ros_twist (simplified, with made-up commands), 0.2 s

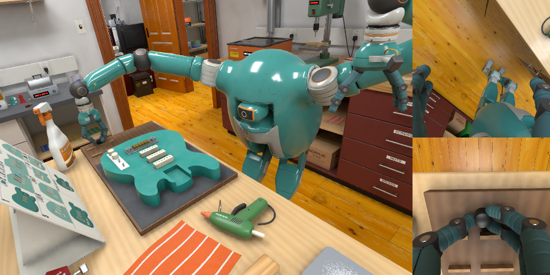R 500 -593 898, -2 -1 -100, -98 22 1, 13, tips 0 -16 145, 12 14 146, -12 14 146. L 287 380 1134, 0 1 -100, 50 -87 0, 126, tips 0 75 145, 12 -74 147, -12 -74 147. Base. Camera 959 438 1397, -67 -57 -48, -60 79 -11

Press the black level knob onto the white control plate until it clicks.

right_twist: {linear: {x: 0.000, y: 0.000, z: 0.030}, angular: {x: 0.00, y: 0.00, z: 0.00}}
right_gripper: {position: 0.000}
right_thumb: {thumb_x: 0.000, thumb_y: 0.000, thumb_z: 0.000}
right_index: {index_x: 0.000, index_y: 0.000, index_z: 0.000}
right_middle: {middle_x: 0.000, middle_y: 0.000, middle_z: 0.000}
left_twist: {linear: {x: 0.000, y: 0.000, z: 0.000}, angular: {x: 0.00, y: 0.00, z: 0.00}}
left_gripper: {position: 0.126}
left_thumb: {thumb_x: 0.000, thumb_y: 0.000, thumb_z: 0.000}
left_index: {index_x: 0.000, index_y: 0.000, index_z: 0.000}
left_middle: {middle_x: 0.000, middle_y: 0.000, middle_z: 0.000}
cmd_vel: {linear: {x: 0.000, y: 0.000}, angular: {z: 0.00}}
